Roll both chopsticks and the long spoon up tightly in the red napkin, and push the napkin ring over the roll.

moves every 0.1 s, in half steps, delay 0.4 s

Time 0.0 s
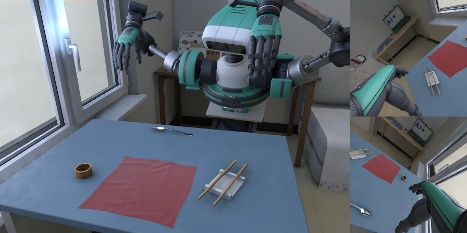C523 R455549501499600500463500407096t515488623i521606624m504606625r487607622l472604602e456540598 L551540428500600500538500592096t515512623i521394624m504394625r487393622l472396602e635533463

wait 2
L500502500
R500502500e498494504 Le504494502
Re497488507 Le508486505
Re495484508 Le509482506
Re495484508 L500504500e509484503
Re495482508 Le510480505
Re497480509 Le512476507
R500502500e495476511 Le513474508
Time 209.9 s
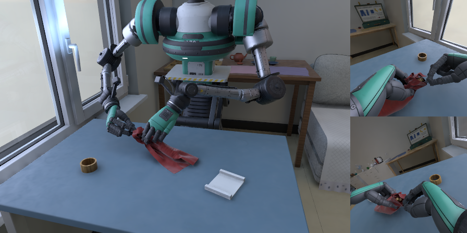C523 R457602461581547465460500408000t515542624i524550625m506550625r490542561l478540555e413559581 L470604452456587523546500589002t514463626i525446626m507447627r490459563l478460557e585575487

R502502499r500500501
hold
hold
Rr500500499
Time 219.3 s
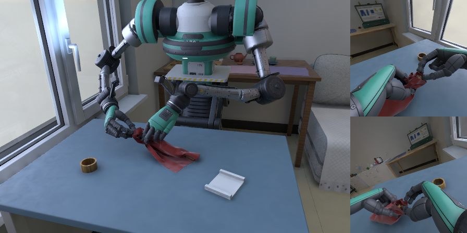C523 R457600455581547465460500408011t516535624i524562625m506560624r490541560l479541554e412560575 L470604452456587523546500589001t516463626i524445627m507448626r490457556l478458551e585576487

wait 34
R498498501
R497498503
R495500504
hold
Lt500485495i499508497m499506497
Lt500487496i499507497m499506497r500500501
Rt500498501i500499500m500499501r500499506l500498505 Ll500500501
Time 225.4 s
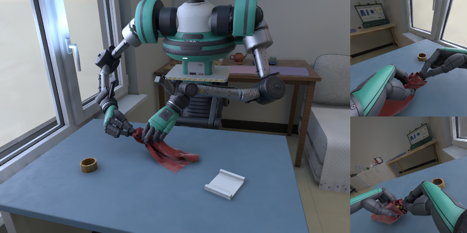C523 R456600455581547465460500408000t515541626i524549625m506548626r490540562l479540556e412560576 L470604452456587523546500589001t515463626i525445626m507448626r490457558l479459553e585576487

R501492497r500501498l500501498
R504482494r500501498l500501498
R508476493l500501498
R511474494r500501498
R512470493
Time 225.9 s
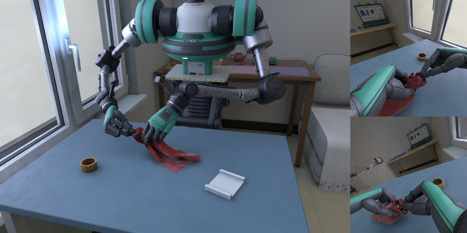C523 R456599455581547465460500408000t515543625i524550625m506548626r490540559l478541553e412560576 L470604452456587523546500589001t515463626i525445626m507448626r490457558l479459553e585576487

R513470495r499501499
R515474501r499502499
R517478504
R516482509
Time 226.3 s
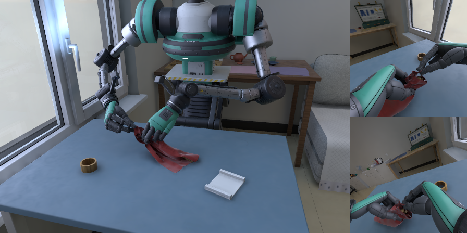C523 R458594454581547464460500408000t515543625i525550625m506548626r490541556l478542551e411559575 L470604452456587523546500589001t515463626i525446626m507448626r490457558l479459553e585576487

R518486514
R516492520
R515498522
R508508522 Lt500486496
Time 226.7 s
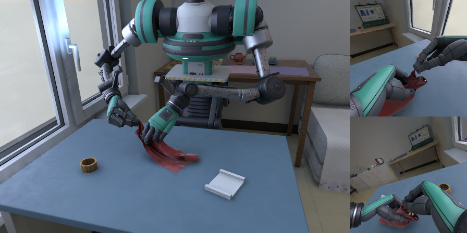C523 R461589454581547464460500408000t515543625i525550625m506549626r490543556l478542551e412560576 L470604452456586523546500589001t515463626i525446626m507448626r490457558l479459553e585576487

R506516521m499492496
R501520521 Ll500499499
R498520518 Lt501485495r500500499
R496522512 Lt501484495i498507498m499507497
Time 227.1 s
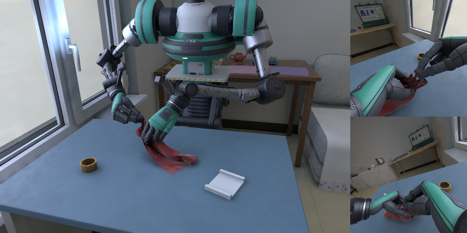C523 R464589459580547464460500409000t515543625i524550625m506549626r490543556l478542551e413559580 L470604452456586523546500589002t515463626i525446626m507447626r490457558l479459553e585575487

R495522508
R491524505 Lt501484495r500499499l500500499
R491524505
R493518503
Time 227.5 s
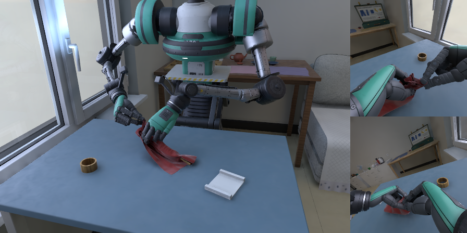C523 R464593462581547464460500408000t515543625i524550625m506549626r490543556l478542551e412557582 L470604452456587523546500589002t515463626i525446626m507447626r490458557l478458552e585576487

R496508501 Lt501483495
R498500501 Li498508497m499508496
hold
hold
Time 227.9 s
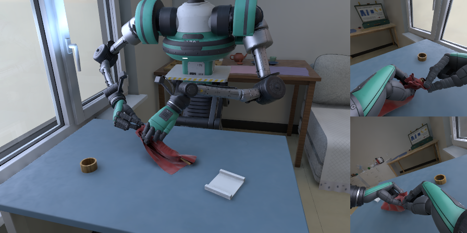C523 R463598463581547464460500408000t515543625i524550625m506549626r490543556l478542551e409554580 L470604452456587523546500589001t515463626i525446626m507447627r490457556l478458551e585576487

Lt501482494
hold
Lt501481494
R500502500
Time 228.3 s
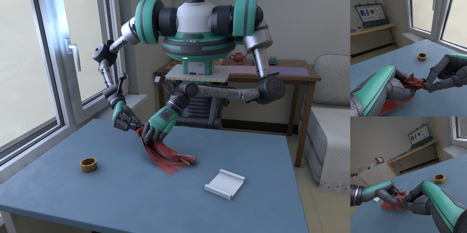C523 R462598464581547464460500408000t515543625i524550625m506549626r490543556l478542551e409553580 L470604452456587523546500589001t515463626i525447626m507447627r490457556l478458551e585576487

R498506501
R494510500
R494514500
R494514500
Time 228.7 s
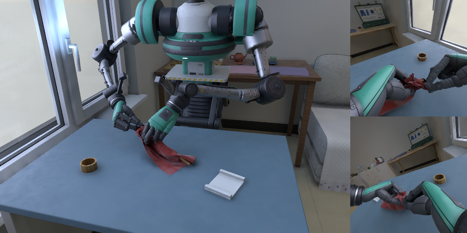C523 R462599464581547465460500408000t515543625i524550625m506549626r490543556l478542551e409553580 L470604452456587523546500589001t515463626i525446626m507447627r490457556l478458551e585576487

R492514501e502504499
R492512501
hold
hold
